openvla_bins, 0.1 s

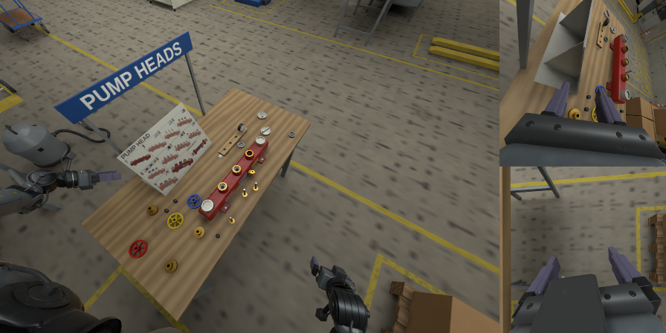R 278 363 639, 20 7 98, 91 36 -21, 94. L -589 37 784, 64 -8 77, 77 14 -62, 50. Base. Head 25 60. Camera 1745, 0 -51 -86

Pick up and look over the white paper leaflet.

128 128 128 128 128 128 255 130 127 136 132 130 124 135 128 128 128 128 128
